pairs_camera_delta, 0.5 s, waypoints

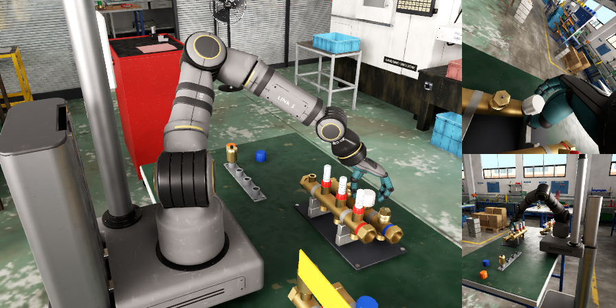R 331 100 916, 2 89 46, 99 5 -13, 45, tips 13 11 104, 20 68 105, 6 68 105. Base. Camera 620, -4 -89 -46

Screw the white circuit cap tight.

position x=+0 y=-4 z=-2 rotation rx=-1.8 ry=-46.4 rz=-25.0 grip=+1 thumb thumb_x=-1 thumb_y=-1 thumb_z=+0 index index_x=+0 index_y=+1 index_z=+0 | base forward=+1 left=+0 turn_left=+0.0
